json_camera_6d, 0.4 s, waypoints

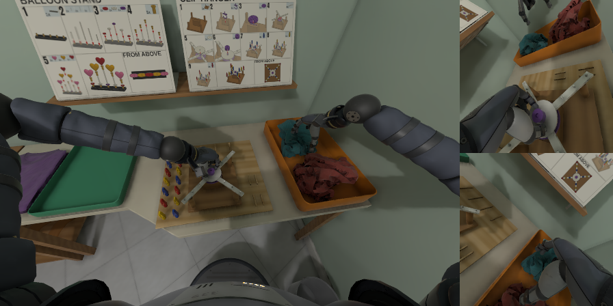R 286 -55 600, -1 66 75, -32 -72 62, 92, tips 15 -7 124, 24 101 125, 6 100 125, -10 40 66, -21 40 60. L -76 72 614, 1 66 75, -72 52 -46, 21, tips 15 -22 124, 15 -72 125, 6 -44 71, -10 -40 63, -22 -40 57. Base. Head 0 49. Camera 637, 0 -66 -75
{"right": {"position": [0.286, -0.055, 0.600], "rotation": [-0.949, 0.235, -0.213, -0.317, -0.716, 0.622], "gripper": 0.092, "thumb": [0.015, -0.007, 0.124], "index": [0.024, 0.101, 0.125], "middle": [0.006, 0.100, 0.125], "ring": [-0.010, 0.040, 0.066], "little": [-0.021, 0.040, 0.060]}, "left": {"position": [-0.076, 0.072, 0.614], "rotation": [0.696, 0.533, -0.481, -0.718, 0.523, -0.459], "gripper": 0.021, "thumb": [0.015, -0.022, 0.124], "index": [0.015, -0.072, 0.125], "middle": [0.006, -0.044, 0.071], "ring": [-0.010, -0.040, 0.063], "little": [-0.022, -0.040, 0.057]}, "base": [0.000, 0.000, 0.000], "head": [0.000, 0.853]}

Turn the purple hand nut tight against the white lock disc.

{"right": {"position": [0.286, -0.055, 0.600], "rotation": [-0.949, 0.235, -0.213, -0.317, -0.715, 0.623], "gripper": 0.092, "thumb": [0.015, -0.007, 0.124], "index": [0.024, 0.101, 0.125], "middle": [0.006, 0.100, 0.125], "ring": [-0.010, 0.040, 0.066], "little": [-0.021, 0.040, 0.060]}, "left": {"position": [-0.075, 0.071, 0.614], "rotation": [0.999, 0.031, -0.039, -0.050, 0.754, -0.655], "gripper": 0.021, "thumb": [0.016, -0.022, 0.124], "index": [0.015, -0.071, 0.125], "middle": [0.006, -0.044, 0.073], "ring": [-0.010, -0.040, 0.065], "little": [-0.021, -0.040, 0.059]}, "base": [0.000, 0.000, 0.000], "head": [0.000, 0.853]}
